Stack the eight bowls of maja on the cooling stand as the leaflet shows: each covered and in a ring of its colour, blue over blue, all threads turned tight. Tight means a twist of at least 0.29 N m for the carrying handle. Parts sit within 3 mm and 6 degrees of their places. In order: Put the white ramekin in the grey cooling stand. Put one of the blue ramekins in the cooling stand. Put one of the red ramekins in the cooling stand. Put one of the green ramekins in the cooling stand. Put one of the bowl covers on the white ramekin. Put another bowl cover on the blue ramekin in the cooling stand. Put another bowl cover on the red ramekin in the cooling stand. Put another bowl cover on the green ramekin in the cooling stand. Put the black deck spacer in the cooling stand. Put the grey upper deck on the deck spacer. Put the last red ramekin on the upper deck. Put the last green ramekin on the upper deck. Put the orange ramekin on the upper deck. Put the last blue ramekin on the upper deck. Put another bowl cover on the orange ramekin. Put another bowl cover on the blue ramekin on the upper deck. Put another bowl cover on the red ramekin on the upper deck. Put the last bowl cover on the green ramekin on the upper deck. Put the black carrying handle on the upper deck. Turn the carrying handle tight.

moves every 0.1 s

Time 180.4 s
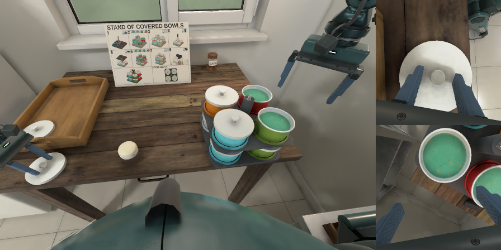C548 R578563337499600500421499562110e623533281 L381617311542591495488501401045e367545243

hold
L499500500500500500467
hold
L500500500
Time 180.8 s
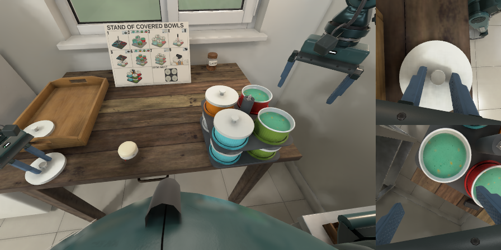C548 R578563337499600500421499562110e623533281 L380617311542591495488501401031e367545243

hold
hold
hold
L500498500
L500489500
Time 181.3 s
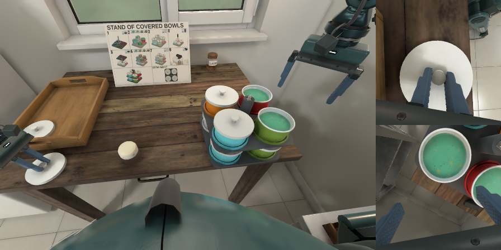C548 R578563337499600500421499562110e623533281 L381617311542591495488501401020e367545243

L500477500500500500490
L501461501
L506452502500499500500
L522456506500497500500
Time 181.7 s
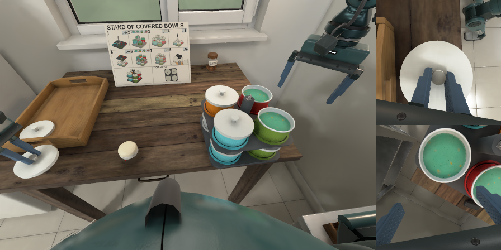C548 R578563337499600500421499562110e623533281 L381606311542591496488501401020e366542240

L539468510500495500500
L551478513500494500500
Re500500499 L554484514500494500500e502496513
L555486515500493499500e503495518
